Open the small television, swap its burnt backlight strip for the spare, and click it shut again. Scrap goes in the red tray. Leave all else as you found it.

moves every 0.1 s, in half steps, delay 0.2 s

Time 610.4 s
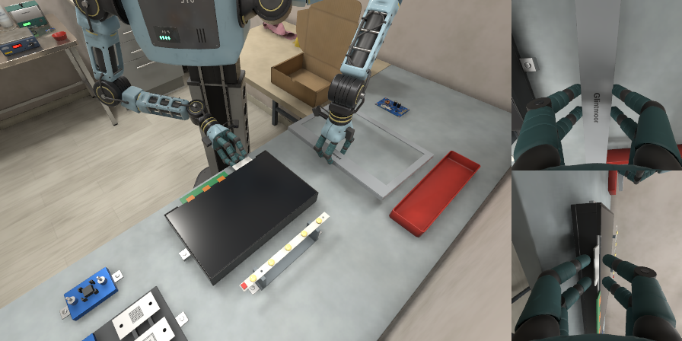C550 R485652389563526426517403481016t519484631i519516631m481516631r481484631e377624447 L557649389504600503578495562037t519526631i519474631m481473631r481526631e578538434

Rt500505500i500495500m500495500r500506500 L497542505500500500500t500492498i500514497m500513497r500487497
R500500500t500505500i500495500m500495500r500506500 L498524502t500497499i500505499m500505499r500495499
Rt500505500i500495500m500495500r500506500 Lt500501500i500499500m500499500r500501500
Rt500505500i500495500m500495500r500506500 Lt500503500i500497500m500497500r500503500
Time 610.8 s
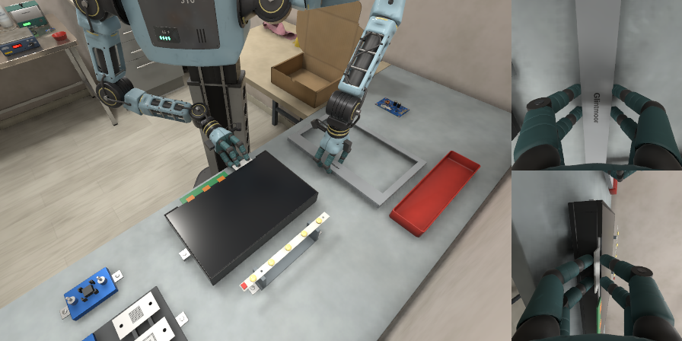C550 R487653387563526426517403481007t519488631i519511631m481511631r481488631e380625446 L558660390504600503577495563037t519527631i519474631m481473631r481526631e579545430

Rt500503499i500495498m500495498r500506498 Lt500505500i500495500m500495500r500505500
Rt500510494i500483491m500483491r500517491
Rt500517490i500473483m500473483r500527483 Li500496500
Rt500519488i500471480m500471480r500529479 Li500496500m500497500
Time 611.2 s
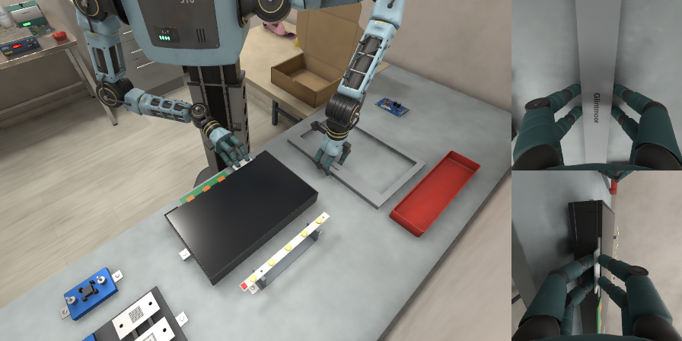C550 R487653387563526426517403481000t519492632i519509632m481508632r481492632e380625446 L558661390504600503577495563043t519530631i519471631m481471631r481530631e579546429

Rt500518489i500472481m500472481r500529480 Lm500497500
Li500497500m500496500
Ri500473482m500473482 Li500497500
Rt500518490
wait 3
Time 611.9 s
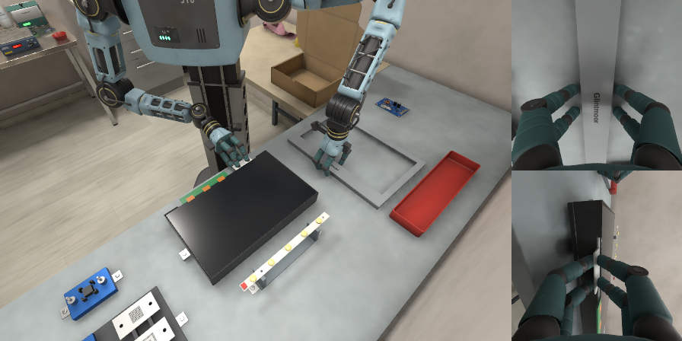C550 R487653386563525426517403481000t519494630i519506630m481506630r481494631e380625446 L558661390504600503577495563049t519532631i519467630m481467630r481532631e579546429

Li500499501
R496500503
Lm500499501
Lm500501500
Lm500502500
hold
Li500499500
hold
R496500503501502496500 L498490502
R496500503504502487500e498500498 L498472502
R496498503506502477500 L498444500i500500501
R496496503507502470500 L496416501i500501500r500501500
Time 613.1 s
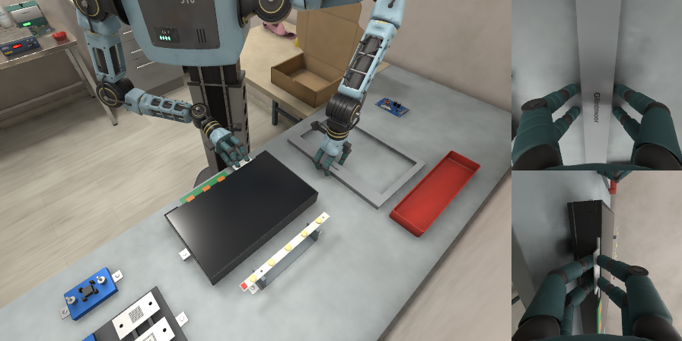C550 R487653386563525426515403480000t519494630i519506630m481507630r481494631e380625446 L558660390504600503577495563049t519532631i519467631m481467631r481532631e579546429

R496488503507502470500 L489402496500508500500t500495500i500510500m500505500r500495500
R496480503508502476500i500476484r500527481 L477402486500520500500i500505500
R496464501513502480500 L465420475500530502500i500505500r500495500
R496448499517500479500i500477485m500470481r500525482 L458448467500540502500t500496500i500505500m500505500r500495500
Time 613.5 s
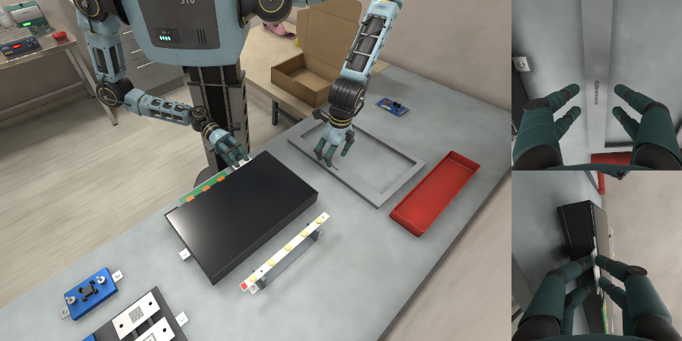C550 R487652386565518426501403478000t518492631i519504629m481508631r481496630e379625446 L557648389504600503579495562043t519530631i519471631m481469631r481531631e578538434

R493432495520500476500 L453472461500544502500t500496500r500495500
R488418492524500472500 L451488460500546502500t500496500m500504500
R484406487527500469500i500479487r500525483e471490485 L451492460500546502500i500506499m500505499r500494499
R477396482528500465500e465486475 L449494460500548502500i500501500m500502500r500499500
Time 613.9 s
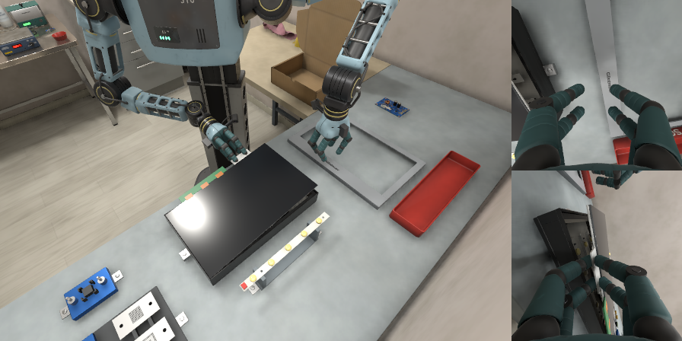C550 R486644386567517427490405469000t518491631i519503629m481509631r481496630e377624447 L551639384504600502590495544033t519525631i519476631m481474631r481525631e577536435

R470392479530500464500 L449494460500548502500t500496499i500507498m500506499r500493498
R465392473530500462500 L449494460498548502500t500500501i500498500m500500501r500501500
R460396468530500462500t501521488i500480488 L447494460498546502500t500501501
R453398463530500462500 L445496461496546503500
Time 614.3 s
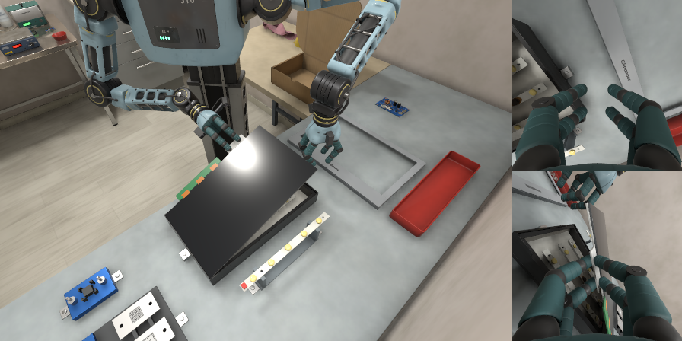C550 R483628383569516430474415455000t518491631i519503629m481509631r481496630e372622444 L543639377503600502598496518025t519522630i519480630m481479630r481520630e579543430

R449404460528500465500e454470459 L441496461492546503500t500498500i500503500m500503500r500498500
R444408455528500465500m500469480e451466460 L439498462491546506500t500494498i500510498m500509497r500491498
R439416452528500465500e449460462 L435498464487544506500t500497499i500503500m500504499r500498500
R436420448528500465500e448456468 L433498467485544509500t500493498i500508498m500509497r500492498
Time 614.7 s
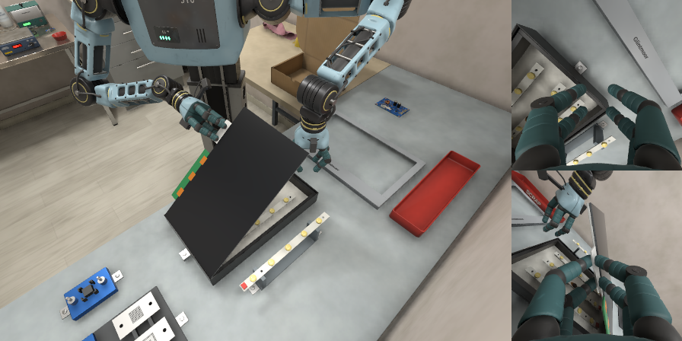C550 R476612377573514432459430442000t518491631i519503629m481509631r481496630e365619438 L534638370502600499600498492026t519522631i519479631m481479631r481521631e579552424

R434428446527502467500e447454473 L430500469482542511500t500501501i500496501m500497501r500503501
R432436445527502469500 L430500469480542512500i500496501
R434446448524502472500 L428502470478540512500
R444456455518500477500t500521488m500471481r500527482 L428502470478540514500m500497501
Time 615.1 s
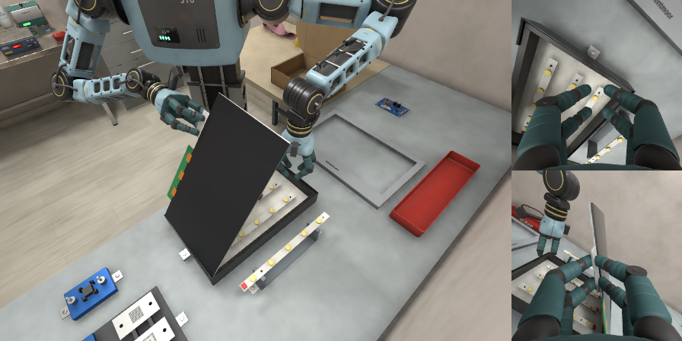C550 R466599368575510434447449432000t519492631i519504629m481507630r481495630e356611432 L523638364496600491595501468018t519518630i519484630m481484630r481517630e579560420

R458470469513500484500 L426504472478540514500
R475482482 L429504474478540514500
R488492492503502495500 L431504473478538514500
Ri500479488r500528481 L433502475478536514500
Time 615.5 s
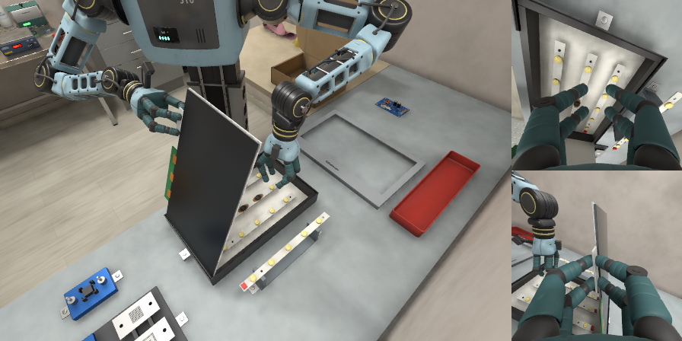C550 R457593361576508436442464427000t519492630i519504629m481507630r481494631e349604430 L511639359485597482585503447023t519520631i519480631m481480631r481520631e577567416

L439502478480532514500
R498500502 L448502480484528511500
L459502485487522508500
L468500489491516506500
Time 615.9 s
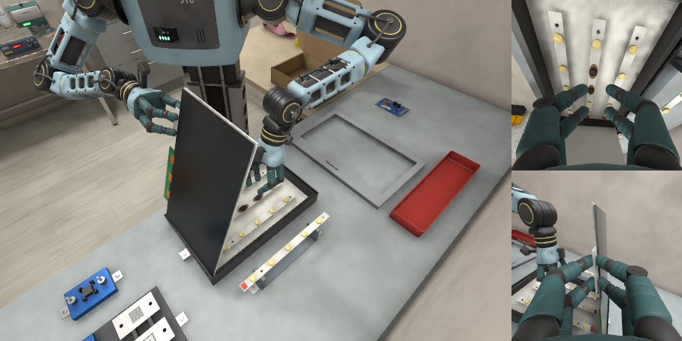C550 R457592361576507435441466427000t519492630i519504629m481507630r481494630e348604430 L501639355474593475572502431023t519520631i519480631m481480631r481520631e575573413

L477500494493510505500
L485500496494506503500
Ri500480489
hold
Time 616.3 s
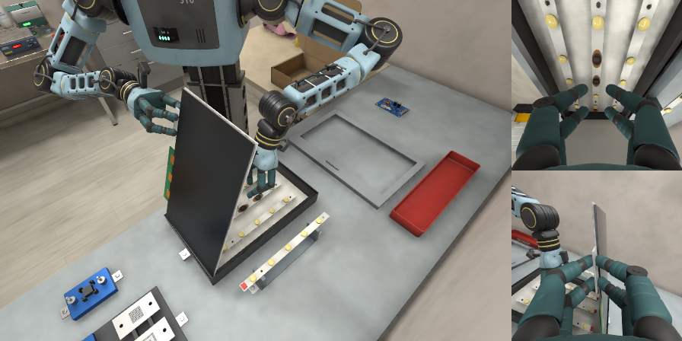C550 R457592361576507435441466427000t519492630i519504629m481507630r481494630e348604431 L495640352468591473566501425023t519520631i519480631m481480631r481520631e574576412

hold
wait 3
L496504499505500493500
L491510495512500486500e479528469
L486518490519500479500
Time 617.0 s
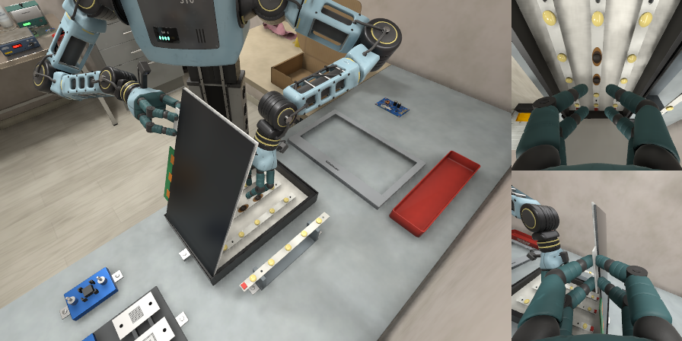C550 R457592361576507435441466427000t519492630i519504629m481507630r481494630e348604431 L495640352468591473565500424023t519520631i519480631m481480631r481520631e574577412

L482524487524500472500
L479526483527502469500
Ri500481490 L477528484529502467500
L479534485527502467500
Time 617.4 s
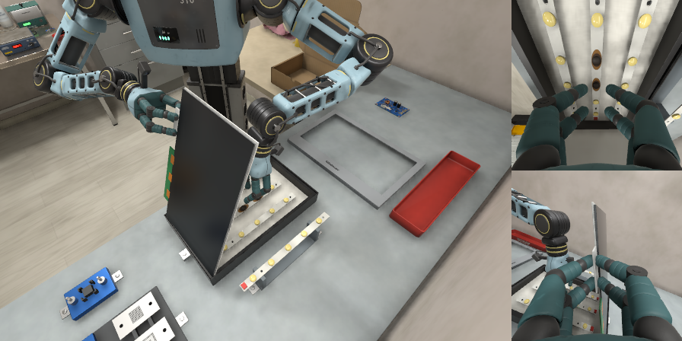C550 R457592361576507435441466427000t519492630i519504629m481507630r481494630e348604431 L493643350479596482565500424023t519520631i519480631m481480631r481520631e569583405

L480542489525500469500
L485548494516500477500
L491550497
L496544501
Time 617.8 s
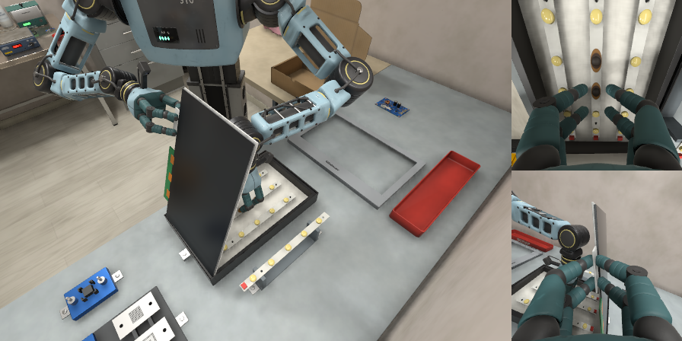C550 R457592361576507435441466427000t519492630i519504629m481507630r481494630e348604431 L491650348496600498565501424023t519520631i519480631m481480631r481520631e556591395

Rt500521487m500471480r500528480 L500536502
L500522502500500500500
hold
hold
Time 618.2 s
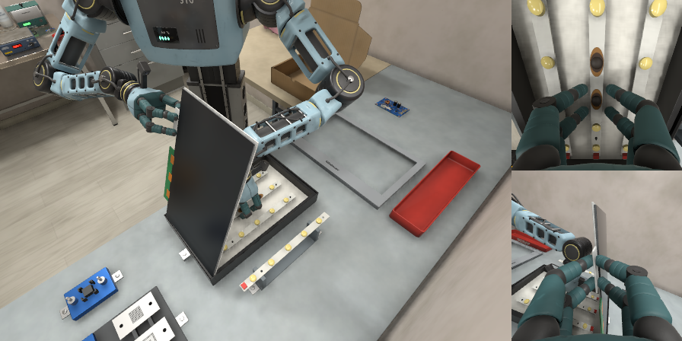C550 R457592361576507435441466427000t519492630i519504629m481507630r481494630e348604431 L490657348500600500565500424023t519520631i519480631m481480631r481520631e552594392

hold
Lt500496500i500505500m500504500r500496500
hold
Lt500499500i500501500m500501500r500499500
Lt500495498i500508497m500508497r500492497
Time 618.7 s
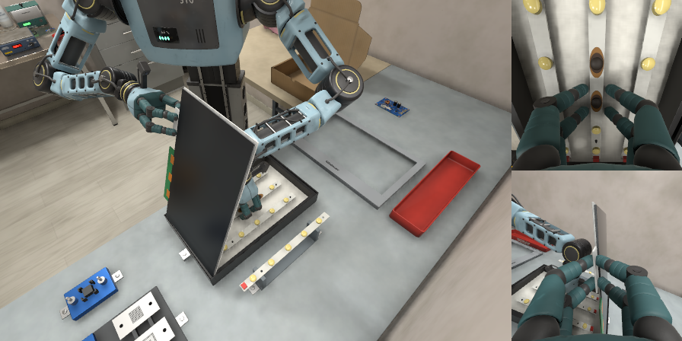C550 R457592361576507435441465427000t518492630i519504629m481507630r481494630e348604431 L490657348500600500564500424020t519518631i519482631m481482631r481518631e551595393

Lt500490496i500515494m500515494r500486494
Lt500487495i500519492m500519492r500481492
Lt500489496
Lr500483493
Rt500521488i500482491
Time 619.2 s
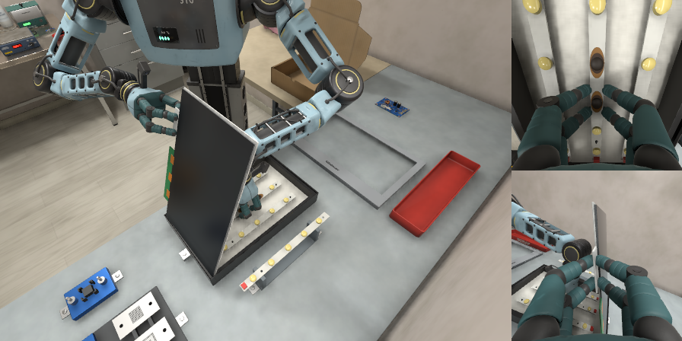C550 R457592361576507435441465427000t518492630i519505629m481507630r481494630e348604431 L490658348500600500565500424013t519514630i519486630m481486630r481515630e551595393

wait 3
L500492502497500505500
L500484502491500510500
L503474504485500517500
L505464507480500524500
L510456509476500528500
L512452512475500531500
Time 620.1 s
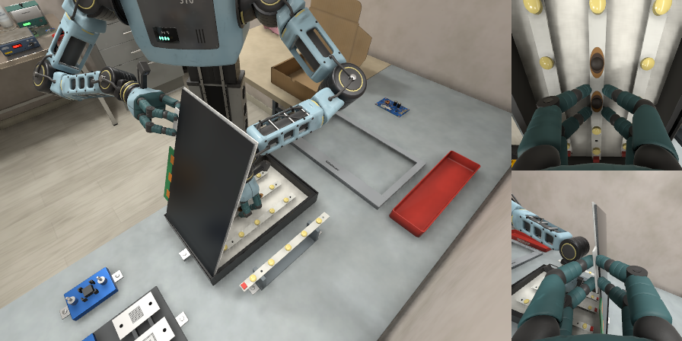C550 R457592361576507435441465427000t518492630i519505629m481507630r481494630e348604431 L490656348496600496565500424013t519514630i519486630m481486630r481515630e554594394

L515450514473500531500
L515452516473500533500
L517454517473500531500
L517458517475500531500
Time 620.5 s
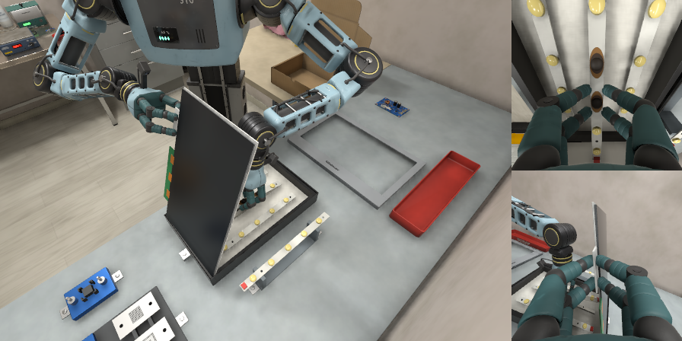C550 R457592361576507435441465427000t518492630i519505629m481507630r481494630e348604431 L492649349480596483565500424013t519514630i519486630m481486630r481515630e565587403

L517462517478500526500
L515466516481502521500
L510470512487502516500
L506474509
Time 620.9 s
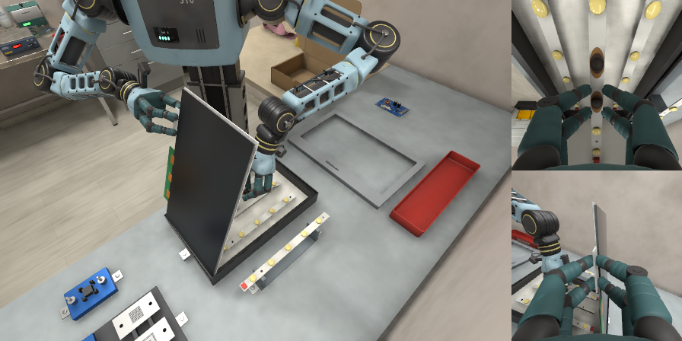C550 R457592361576507435441465427000t518492630i519505629m481507630r481494630e348604431 L494641351464588469565500424013t519514630i519486630m481486630r481515630e574577412

L503482506502500500500
L501488504509500490500
L498492502517500481500
L501494504522500474500
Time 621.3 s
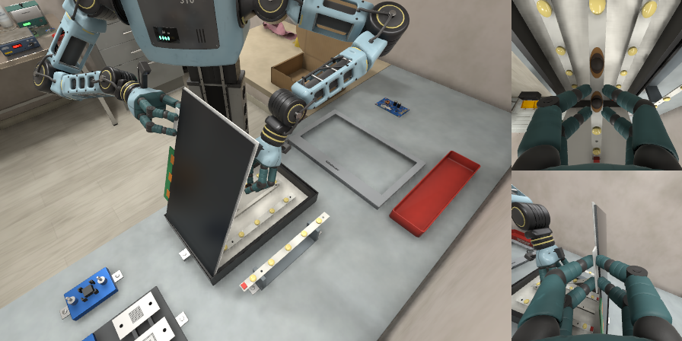C550 R457592361576507435441465427000t518492630i519505629m481507630r481494630e348604431 L495637352458584465564500424013t519514630i519486630m481486630r481515630e577570416

Rt500521487i500483492m500470479 L510494512527500467500
L526496524530500464500
L554500533530500462500
L582502539528500465500
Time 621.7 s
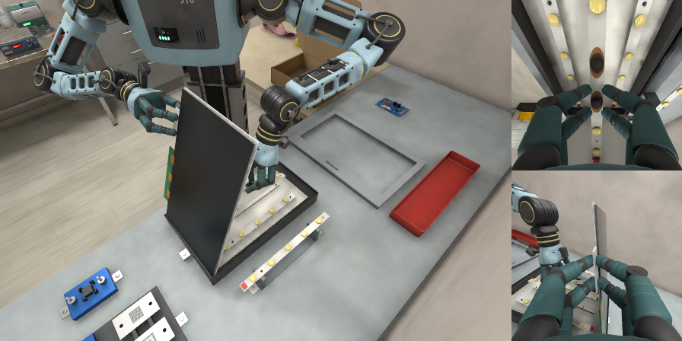C550 R457592361576507435441465427000t518492630i519505629m481507630r481494630e348604431 L496636353469592474565500424013t519514630i519486630m481486630r481515630e574575412

L609502534521500470500
L631502528514500475500
L644502522509500482500
L649500519506500485500
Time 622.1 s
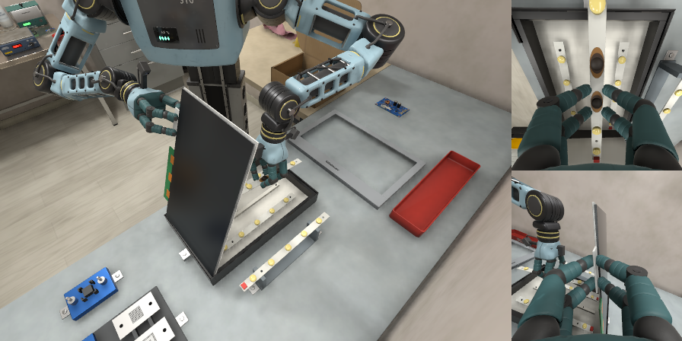C550 R457592361576507435441465427000t518492630i519505630m481507630r481494630e348604431 L508637358487599489565499424013t519514630i519486630m481486630r481515630e575573411

L649500517504500487500
L649500517502500487500
L649500517502500487500
L649500517502500486500
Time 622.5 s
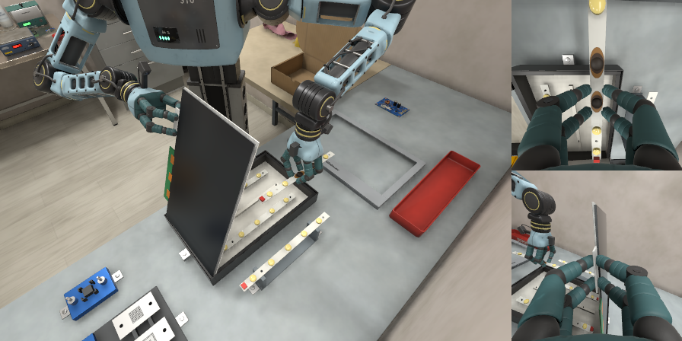C550 R457592361576507435441465427000t518492630i519505630m481507630r481494630e348604431 L532638361496600493564497423013t519514630i519486630m481486630r481515630e579557421

L651500515502500486500
L651500515502500486500e495464529
L650500511502498487500
L649502507500498488500
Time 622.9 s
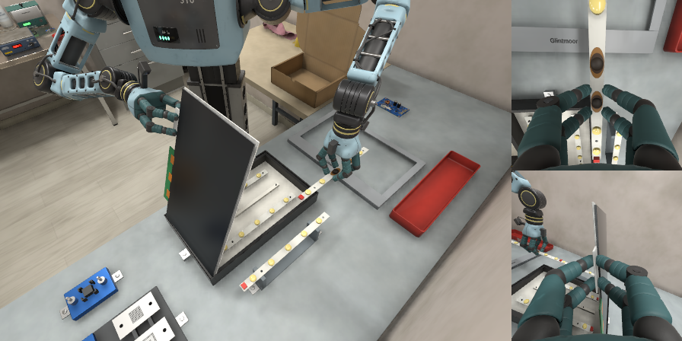C550 R457592361576507435441465427000t518492630i519505630m481507630r481494630e348604431 L556638364503600494564494423013t519514630i519486630m481486630r481515630e579545429

L649506503500500490500
L648508499500500490500
L647510495498500490500
L647512491498500490500
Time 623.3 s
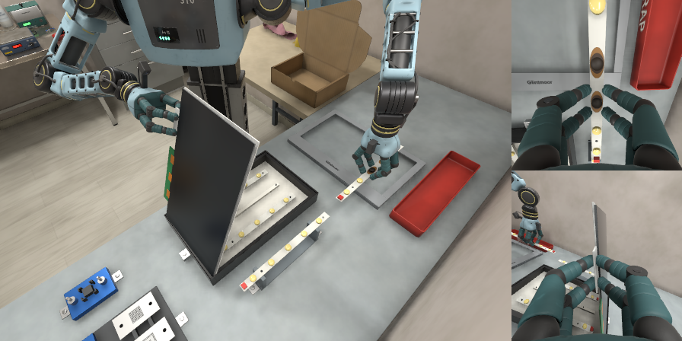C550 R457592361576507435441465427000t518492630i519505630m481507630r481494630e348604430 L581639365509599495564490424013t519514630i519486630m481486630r481515630e579542432

L642512486496500490500
L635512483496500490500
L621512485
L607512486499500492500
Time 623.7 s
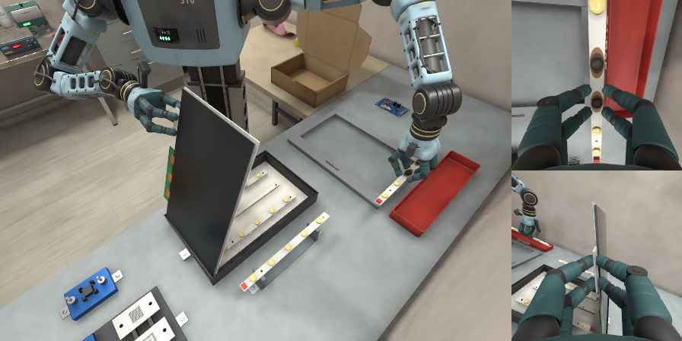C550 R457592361576507435441465427000t518492630i519505630m481507630r481495630e348604431 L605641363513599494563487423013t519514630i519486630m481486630r481515630e579547429

L588518491
L568524495499500494500
L547530500
L527532504
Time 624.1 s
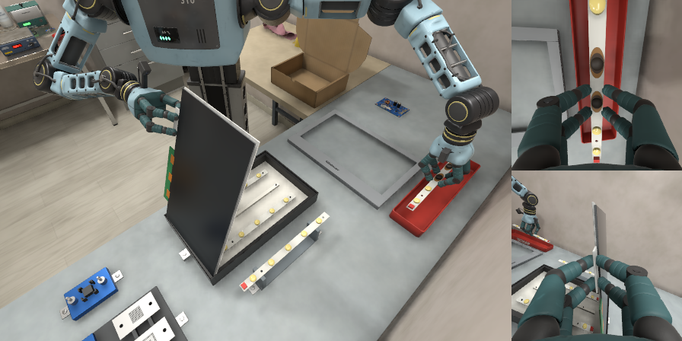C550 R457592361576507435441465427000t518492630i519505630m481507630r481495630e348604431 L624643360516599493563485423013t519514630i519486630m481486630r481515630e580556424

L513524504
hold
hold
L496500501500500498500
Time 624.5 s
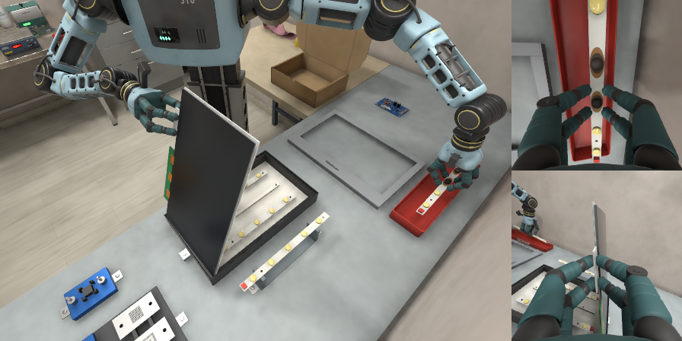C550 R457592361576507435441465427000t518492630i519505630m481507630r481495630e348604431 L631648360517598493562484424013t519514630i519486630m481486630r481515630e579562420

hold
hold
hold
L498512502
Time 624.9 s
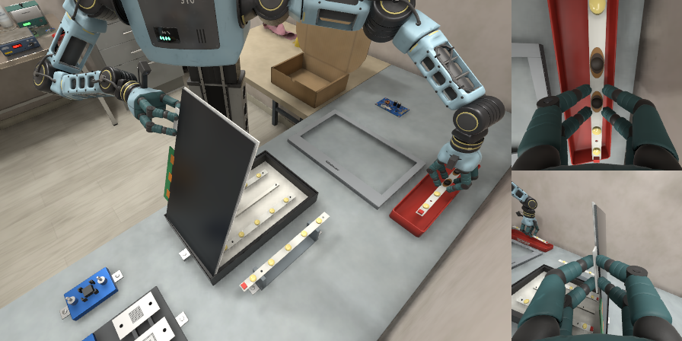C550 R457592361576507435441465427000t518492630i519505630m481507630r481495630e348604431 L631649360518598493562483424013t519514630i519486630m481486630r481515630e579562420

L498528502498500500500
Rm499469478r499529480 L498542502
L498546500
L498542500
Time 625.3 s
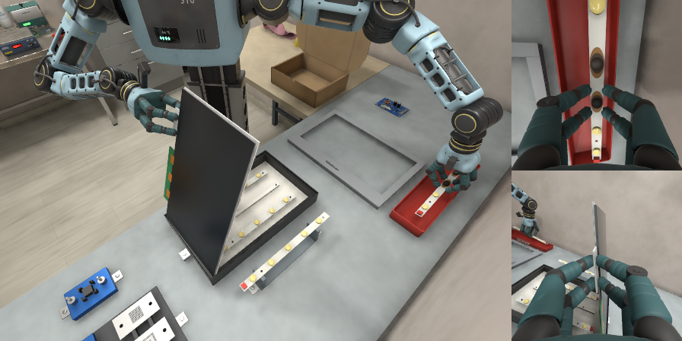C550 R457592361576507435441465427000t518492630i519505630m481507630r481495630e348604431 L631650361518598493562483424013t519514630i519486630m481486630r481515630e579564419

L498534502t500492497i500513494m500513495r500487495
L498520502t500497499i500505498m500504498r500496498
Lt500501500i500499500m500499500r500501500
Lt500503500i500498500m500498500r500502500
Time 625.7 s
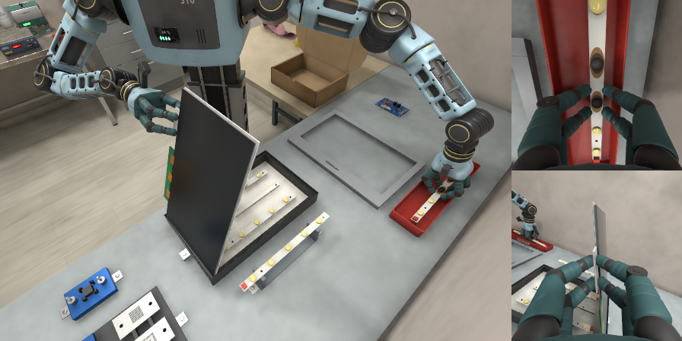C550 R457592361576507435441465427000t518492630i519505630m481507630r481495630e348604431 L631658360518598492562483424013t519514630i519486630m481486630r481515630e577568417

Lt500502500r500502500
hold
Li500499500m500499500
Lt500501500i500498500m500498500r500501500
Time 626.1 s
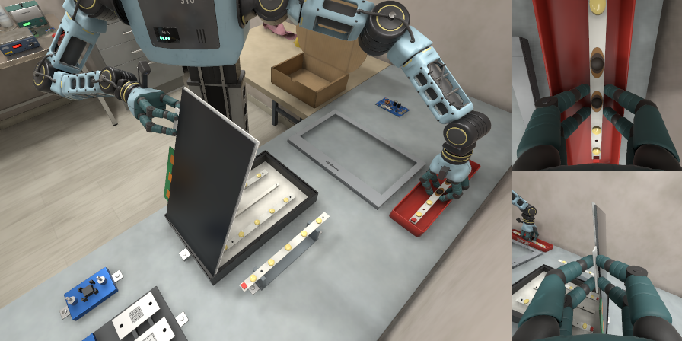C550 R457592361576507435441465427000t518492630i519505630m481507630r481495630e348604431 L631659360518598492562483424018t519517630i519483630m481483630r481517630e577569417

L498494502t500502501i500498501m500497501r500502501
L496476503t500502501i500498501
L495450505
L487418504t500501500i500499500
